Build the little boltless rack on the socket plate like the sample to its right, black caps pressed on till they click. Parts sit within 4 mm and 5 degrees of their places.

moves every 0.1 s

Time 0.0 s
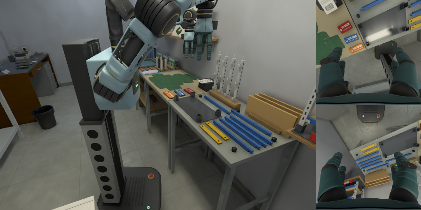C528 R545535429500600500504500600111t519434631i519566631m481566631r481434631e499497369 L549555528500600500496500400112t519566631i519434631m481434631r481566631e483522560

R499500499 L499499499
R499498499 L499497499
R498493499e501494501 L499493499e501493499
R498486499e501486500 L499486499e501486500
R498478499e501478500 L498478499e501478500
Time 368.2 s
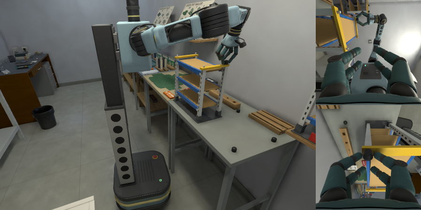C528 R589554475491597524406500465024t518479631i519520631m481514629r481486628e546505402 L528532562534501406497400498031t519523631i519477631m481477631r481523630e438555600

R499497499497500499500i500501500m500507502r500494502
R499494499494500498500i500501500
R499490500491500496500r500497501
R498489501490500496500r500498501
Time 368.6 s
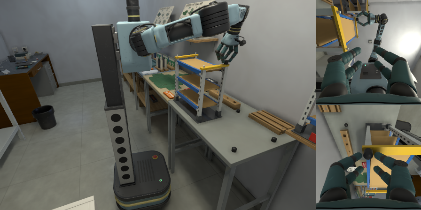C528 R589552475493598519406500465026t518479631i519521631m481520631r481480630e546503404 L528532562534501406497400498031t519523631i519477631m481477631r481523630e438555600

R498489501490500496500
R499490500491500497500
R499493500
R499496499
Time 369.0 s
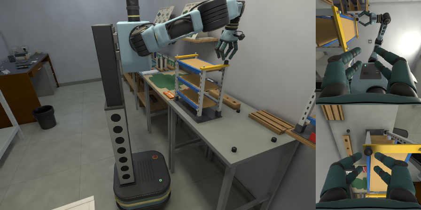C528 R589549475497600509406500465026t518479631i519521631m481521631r481478631e547500408 L528532563534501406497400498031t519523631i519477631m481477631r481523630e438555600

R499498499499500499500
hold
hold
hold
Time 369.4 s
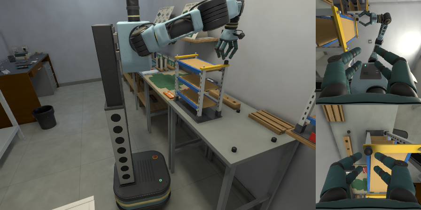C528 R589549475497600508406500465026t518479631i519521631m481521631r481478631e547499408 L528532562534501406497400498031t519523631i519477631m481477631r481523630e438555600

Rt500505500i500496500m500496500r500505500
hold
Rt500505500i500496500r500505500
Rt500505500i500496500m500496500r500505500
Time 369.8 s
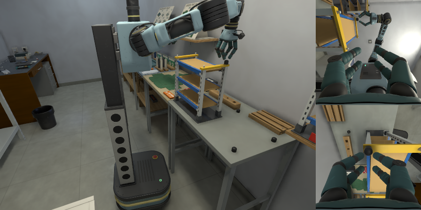C528 R589549475497600508406500465017t518484631i519517631m481517631r481483631e547499408 L528532562534501406497400498031t519523631i519477631m481477631r481523630e438555600

Rt500505500i500496500m500496500r500505500
Rt500505500i500496500m500496500r500505500
Rt500505500i500496500m500496500r500505500
Rt500505500i500496500m500496500r500505500
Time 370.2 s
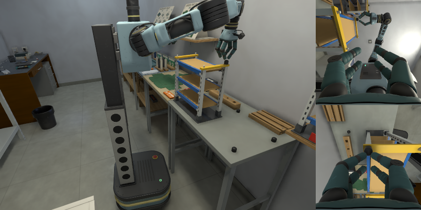C528 R589549475497600508406500465007t518490631i519513631m481513631r481489631e547499408 L528532562534501406497400498031t519523631i519477631m481477631r481523630e438555600

Rt500505500i500496500m500496500r500505500
Rt500505500i500496500m500496500r500505500
Rt500504500i500496500m500496500r500505500
Ri500496500m500496500
